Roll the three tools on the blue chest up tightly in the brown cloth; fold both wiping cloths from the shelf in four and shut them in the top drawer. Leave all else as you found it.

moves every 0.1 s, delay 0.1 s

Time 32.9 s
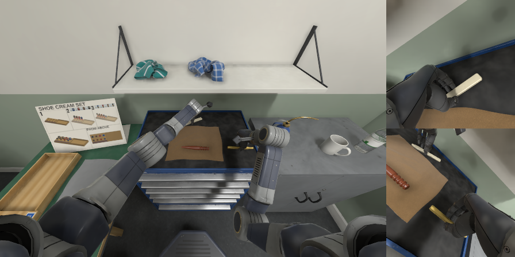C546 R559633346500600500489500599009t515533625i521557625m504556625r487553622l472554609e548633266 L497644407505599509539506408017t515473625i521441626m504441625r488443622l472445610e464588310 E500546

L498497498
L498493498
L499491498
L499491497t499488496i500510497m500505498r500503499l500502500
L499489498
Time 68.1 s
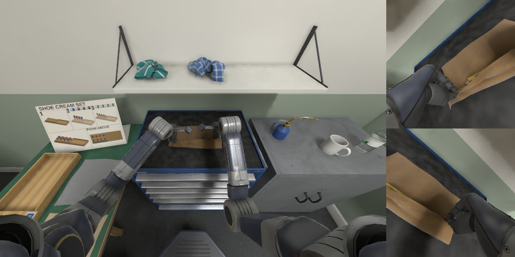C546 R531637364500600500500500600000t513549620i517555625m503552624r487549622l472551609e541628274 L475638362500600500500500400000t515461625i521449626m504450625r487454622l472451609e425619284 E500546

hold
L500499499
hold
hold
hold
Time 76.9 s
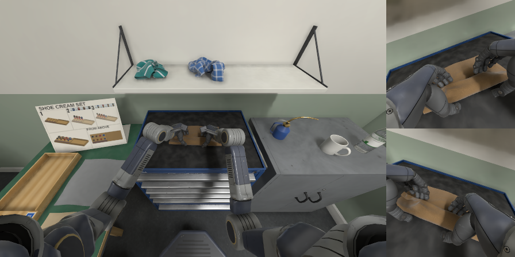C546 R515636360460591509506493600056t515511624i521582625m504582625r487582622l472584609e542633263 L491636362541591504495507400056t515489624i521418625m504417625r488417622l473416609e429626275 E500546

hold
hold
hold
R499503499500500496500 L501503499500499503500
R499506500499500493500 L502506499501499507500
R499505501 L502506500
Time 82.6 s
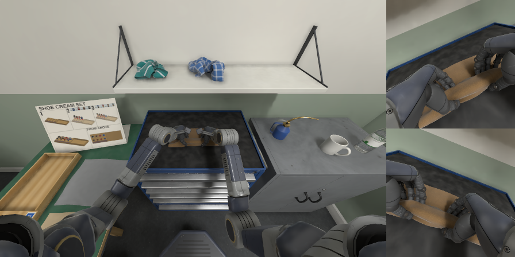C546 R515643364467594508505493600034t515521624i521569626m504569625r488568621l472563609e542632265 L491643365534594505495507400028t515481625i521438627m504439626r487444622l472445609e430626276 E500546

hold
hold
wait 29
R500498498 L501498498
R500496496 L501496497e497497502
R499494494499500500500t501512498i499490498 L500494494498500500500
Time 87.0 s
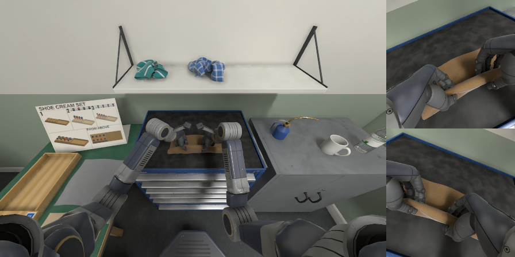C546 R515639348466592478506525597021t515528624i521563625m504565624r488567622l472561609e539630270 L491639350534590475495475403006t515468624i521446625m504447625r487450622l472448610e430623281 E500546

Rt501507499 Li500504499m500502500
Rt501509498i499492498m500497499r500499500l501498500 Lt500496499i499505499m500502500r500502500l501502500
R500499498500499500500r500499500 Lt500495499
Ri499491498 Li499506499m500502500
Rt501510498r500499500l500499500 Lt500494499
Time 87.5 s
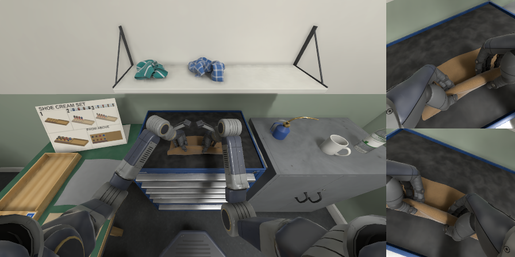C546 R515639348466591476505528596020t515528624i521563626m504563625r488566622l473559609e539629271 L491639349534590473495473404005t515468624i521447626m504449625r487453622l473451610e430622282 E500546

Rr500499500 Li500506498m500502499
Rm500497500 Lt500493499i500507498
Rr500499500l500499500 Lt501493498m500502499
R500500500i500491497 Lm500502500
Rt501511497i500490497m500496499r500499500l500499500 Lt501492498
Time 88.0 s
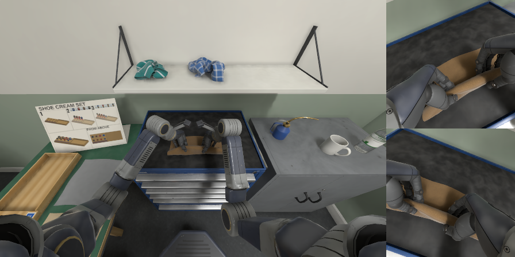C546 R515639348467591476505528596019t515528624i521562626m504562625r488565622l473558609e539629271 L491639349534590473495473404004t515468625i521448626m504451624r487453622l473451610e430622282 E500546

Rr500498499l500499500
Li500507498
Lt501490498m500501500
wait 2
Lt500489497i499508497m500502499
hold
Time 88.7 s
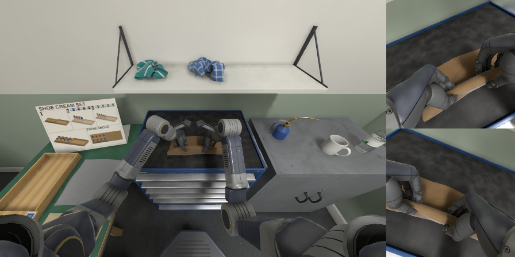C546 R515639348467591476505528596019t515528624i521562626m504562625r488563621l472557609e539629271 L491639349534590473495473404004t515468625i522448626m504452625r487453622l473451610e430622282 E500546

Lt500488497
L501499499499500500500
R500500500494500500500 L501500500494500500500i498509497
R500501502487500500500 L501501501488500500500t501488497m500502500
R500501504485500500500t501513497e490484525 L500502504485500500500t501486496i499510496
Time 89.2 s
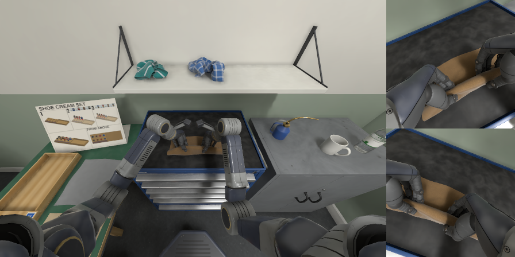C546 R515639348467589470505534594019t515528624i521562626m504561625r488563621l472557609e537627276 L491640350534588467495466406003t515468625i521447626m504452624r487453622l473451610e430619286 E500546

R500501505485500500500i499490497 L500503505484500500500t502484495i499511496m500503499
R500502505484500500500 L500503504484500500500t502483495
R501502505484500500500 L501503504485500500500
R501503505485500500500t501513497 L501504505485500500500
R500503506486501500500 L500505506485500500500
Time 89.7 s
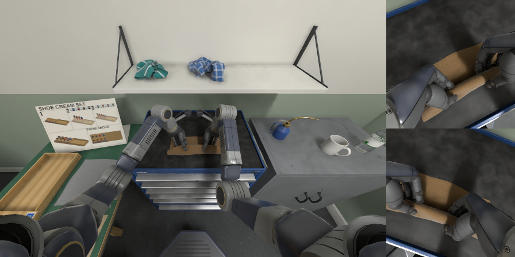C546 R515640351466576444505561579017t515529624i521561626m504561625r488562620l472557609e535617289 L492641352534574442495439421002t515468625i521449626m504454624r487453622l473451610e435610297 E500546

R500502504491501500500t501511498r500501501l500499500 L500503503491500500500t501486496
R500500500497500500500t501507499i500493499m500498500 Lt501488497i500508497m500501500
Rt501506499m500499500
Rm500498499
Rt501507499l500499500
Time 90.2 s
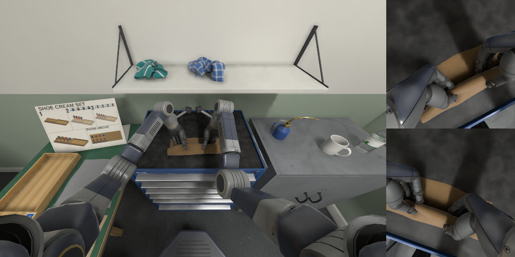C546 R515640352466569436505569572018t515529624i521561627m504561626r488564622l472556609e535613292 L491642352534566434495431428001t515467625i521449626m504453625r487453622l473451610e437608299 E500546

hold
Ri500493498l500499500 Lt501488496m500502499
Ri500493498m501498500 Lt501487496i499510496
Lt501486496
Rt500508498l500499500 Lt501485495i498511496m501502499
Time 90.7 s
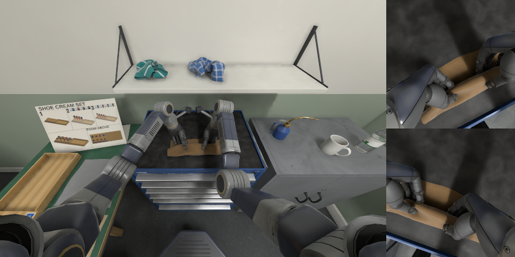C546 R515640352466569436505569572017t515528625i521560627m504560625r488564622l472555609e535613292 L491642353534567434495431428000t515466624i522449626m504454625r487453622l473451610e437608299 E500546

Rt500507498i500494498m500499499l500501500 Lt501488496i498509497m501500499r500498500l499498500
R500498498t500501499i500501499m500505500r499504500l499508501 L501497499t500498498i500497500m500490501r499489501l498490501
R501496498t500494500i500511499m500512500r499509500l500517501 L501496499t500510500i500486501m499480502r499478501l498477501
R501496498t500491500i499513499m500514500r500511500 L500496498t500515500i500478499m500475502r500477501l500475500
R500496498t500491500i499513499 L500496498t500515501i499479498m500485500r501486499l502483499
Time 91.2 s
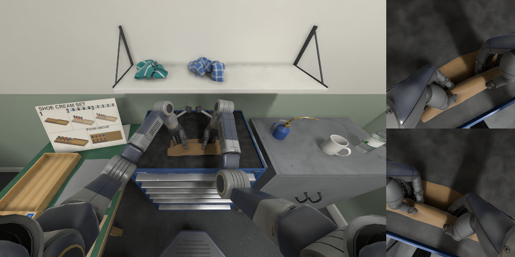C546 R515640351466569436505569572026t515526624i521566626m504567625r487570622l471567610e535613292 L492641353534567434495431428014t515470624i521442627m504440626r486438623l470436611e437607300 E500546

R500496498i500506500l501508499 L500496498t500508500i500488498m500489499r501489499
R500497499t500498500 L500497498m500492499r501491499l501497499e497496502
Ri500499500 L500497498m500493500r500492499
Ri500499500 L500497499m500495500r500494499
hold
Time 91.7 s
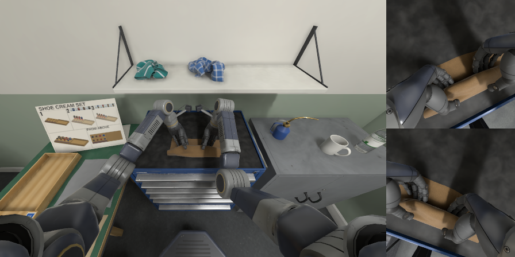C546 R515638351466569436505569572041t515519624i521575625m504575625r488575622l472577609e535613293 L492639352534567434495431428041t515481624i521425625m504424625r488423621l473423609e436607300 E500546

R501499498 Lm500499500r500498500
L500500498m500502500r500500501
Lr500501501
Lm500503500
Lr500501501
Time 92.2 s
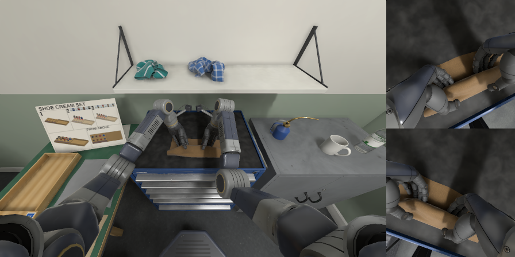C546 R515638351466569436505569572041t515519624i521574625m504575625r488575622l472577609e535613293 L491639352534567434495431428041t515481624i521425625m504424625r488423621l473423609e436607300 E500546

Lr499501500
Lr499501500
hold
L500499499r500501500
R500499498
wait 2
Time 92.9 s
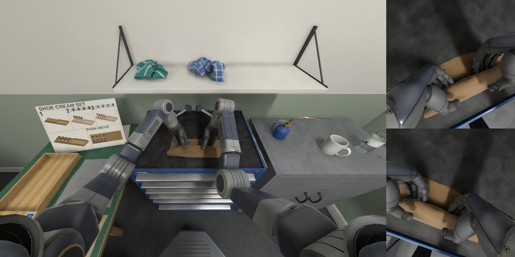C546 R515638351466569436505569572041t515519624i521574625m504575625r488575622l472577609e535613292 L491639352534567434495431428040t515481624i521425625m504426625r487425621l473423609e436607300 E500546

R500499501502500500500 L500499501502500500500
R500499503504500500500 L500499503504500500500
R500499504505500500500 L500499504505500500500
R500499504506500500500 L501499504506500500500
R500498504508500500500 L500498504508500500500
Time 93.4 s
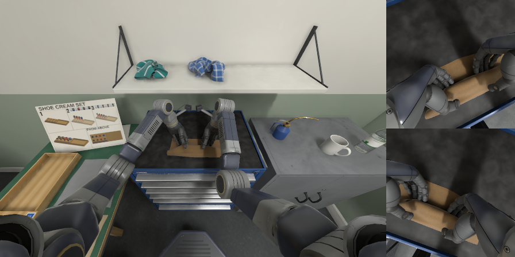C546 R515638353466573441505565576041t515519624i521574625m504575625r488575622l472577609e535614291 L491639354534570438495435424040t515481624i521425625m504426625r487425621l473423609e435607299 E500546

R500496503509500500500 L500497503509499500500
R500495502509500500500 L500495502509500500500
R501494501509500500500 L500494501509500500500
R501493501509500500500 L500493500509500500500
R500493500509500500500 L501492500508500500500
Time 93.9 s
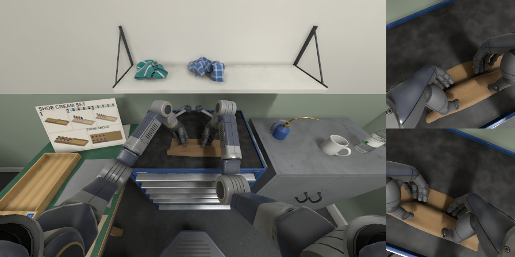C546 R515636356466582454506551586041t515519624i521574625m504575625r488575622l472577609e535618288 L491637357534580451495449414040t515481624i521425625m504426625r487425621l473423609e433610296 E500546

R500495499 L501495499505500500500
L500498499
hold
hold
R500499497503500501500t500496500i500504500m500504500r500504500l500504500 L500499497502500500500t500505500i500495500m500495500r500495500l500495500
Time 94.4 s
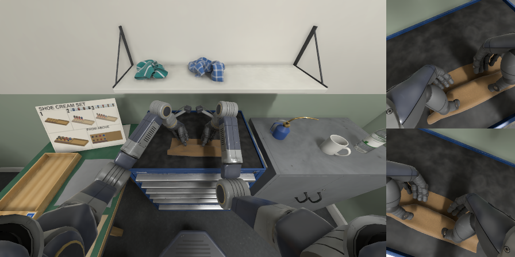C546 R515635356466585459505546589041t515519624i521574625m504575625r488575622l472577609e535619286 L491636357534583456495455411040t515481624i521425625m504426625r487425621l473423609e432611295 E500546

R501498494505500501500t500487500i500513500m500512500r500512500l500512500 L500499494504500499500t500513500i500487500m500486500r500487500l500487500
R501499493505500501500t500480500i500520500m500520500r500517501l500515498 L501499492505500499500t500521500i500479500m500480500r500480500l500484498
R500500493505500501500t500475499i500521500m500523500r500522500l500517495 L501499493505499499500t500522500i500477500m500476500r500479500l500483495
R500500494505500501500t500480499i500519499m500520500r500521499l500515493 L500499494505499499500t500519499m500481500r500480500l500486493
R501500495504500501500i500512498r500514499 L500500494505500500500t500512498i500493499m500488500
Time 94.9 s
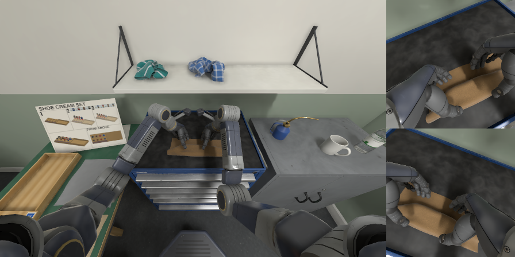C546 R515635354465587466505538593087t515496624i521597626m504598626r488597622l473594607e536623281 L491636355536586463495462408088t515504625i521400626m504402625r487402622l473404607e430616291 E500546

R501500494504500501500 L500500494505500500500i500496499
R500499494505500501500 L500499494505499499500
R500499494505500501500 L501499493505500499500
R500499493505500501500 L500499493505500499500
R501500494505500501500 L500500494504500499500
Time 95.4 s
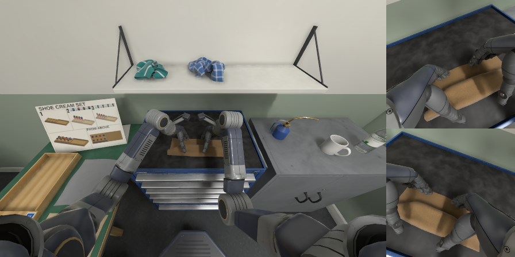C546 R515635352463589474504529596096t515488623i521606624m504606626r488607622l472603603e537627275 L492636352537588472495471404096t515513623i521394624m504394625r487393622l473399604e429620285 E500546

R501500494505500501500 L500500494504500500500
R500500494505500501500 L501499493505499500500
R500500494505500501500 L500499494505499499500
R500500494505500501500 L500500494505500499500
R500500494505500501500 L500500493505500499500
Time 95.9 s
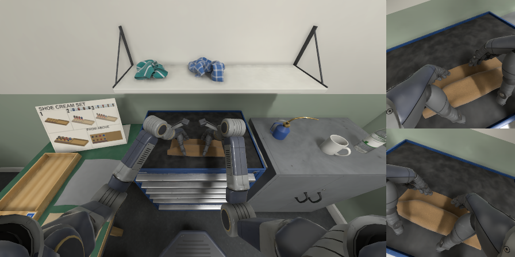C546 R515635349462591483504519598096t515488623i521606624m504606626r488607622l472603603e539630269 L491636350539590480496480402096t515513623i521394624m504394625r487393622l473399604e429624279 E500546

R501500494505500501500 L500499494505500499500
R501500494505500501500 L500499494505500500500e498505491
R500500494505500501500 L501500493505499500500e498505490
R500500494504500501500 L501500494505499499500
R500500494504500501500 L500499494504500499500
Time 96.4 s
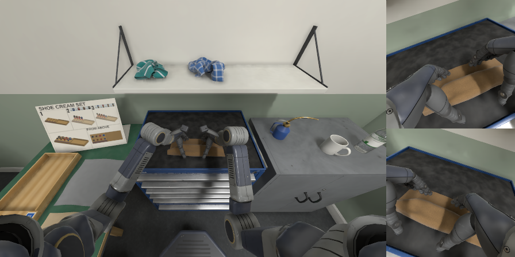C546 R515635347460591492503510599096t515488623i521606624m504606626r488607622l472603603e542633262 L492636347540591489496490401096t515513623i521394624m504394625r487393622l473399604e429628272 E500546

R500500495505500501500 L500499494504500499500
R500500496 L500500496503500500500
hold
hold
hold
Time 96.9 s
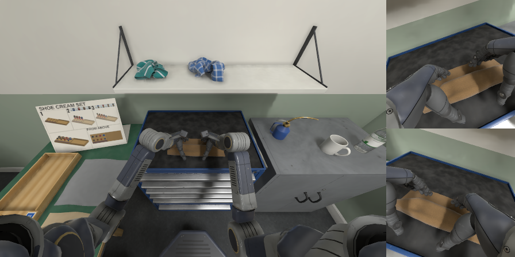C546 R515636346459591497503505600096t515488623i521606624m504606626r488607622l472603603e543634259 L491636346540591494496495400096t515513623i521394624m504394625r487393622l473399604e430629269 E500546

hold
hold
hold
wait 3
R501503499 L501503499
R501508499 L501508498
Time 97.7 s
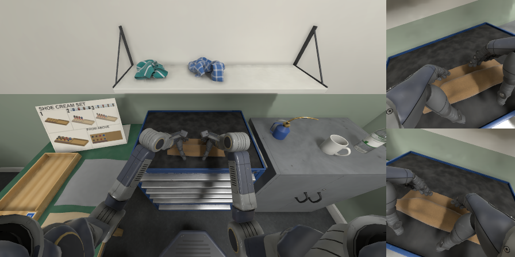C546 R515636345459591496503505600096t515488623i521606624m504606626r488607622l472603603e543634258 L492636346540591494496495400096t515513623i521394624m504394625r487393622l473398604e430629269 E500546

R500510499 L500510498
R500509499 L500509499
R500509499 L500509499
R500508499 L500508499
R500505499 L500505499
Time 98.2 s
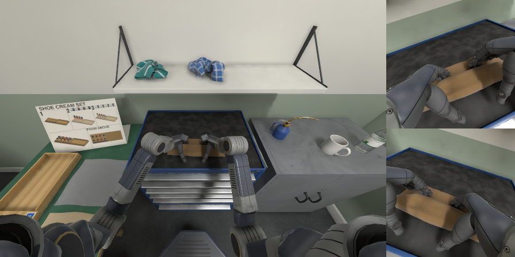C546 R515642346459591496503505600096t515488623i521606624m504606626r488607622l472603603e545635255 L492642346540591494496495400096t515513623i521394624m504394625r487393622l473398604e431631265 E500546

L500501499
hold
hold
hold
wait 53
R501499499500500502500 L500500499500500498500
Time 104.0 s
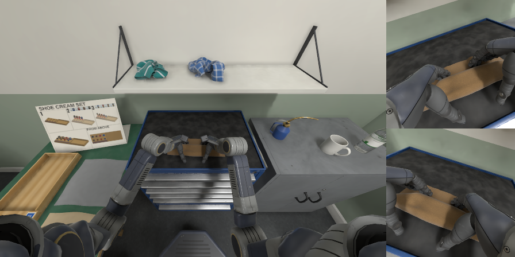C546 R515642346459591496503505600096t515488623i521606624m504606626r488607622l472603603e545635255 L491642346540591494496495400096t515513623i521394624m504394625r487393622l472397603e431631265 E500546

R502499499501501504500 L499500499500499496500
R502500499501501505500 L499500499500499495500
R501500499500500504500 L499500499500500496500
R501500499
R500500499500500501500 L500500499500500499500r500501500
